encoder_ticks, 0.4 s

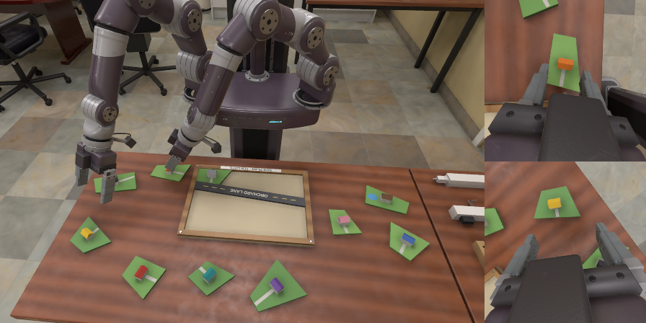R joints 30 14 29 105 -1 4 1, 455 -414 119, 41 -23 -88, -49 -87 0, 94. L joints -52 34 19 97 -109 -24 68, 287 -245 72, -9 -51 -86, -99 17 1, 52. Torso joints 615. Base. Camera 897 24 725, -69 -6 -73, -8 100 -1
2384,2204,2378,3237,2033,2097,2062,94,1453,2430,2265,3149,804,1774,2823,52,615,0,0,2048

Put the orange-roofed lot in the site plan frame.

2384,2205,2377,3236,2035,2098,2060,94,1449,2441,2277,3133,827,1778,2804,52,615,0,0,2048
